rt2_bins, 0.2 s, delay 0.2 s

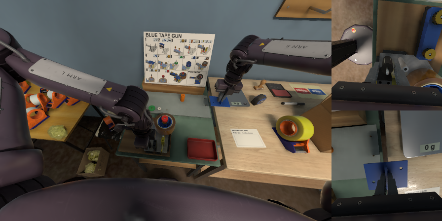R 583 -256 979, 0 0 -100, 0 -100 0, 5. L 313 112 935, 0 0 -100, 100 0 0, 36. Base. Head 6 53. Camera 130 7 1437, 60 6 -80, 10 -100 0

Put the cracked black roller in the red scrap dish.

0 128 128 128 128 128 128 255 128 128 128 128 128 128 212 128 128 128 128 128
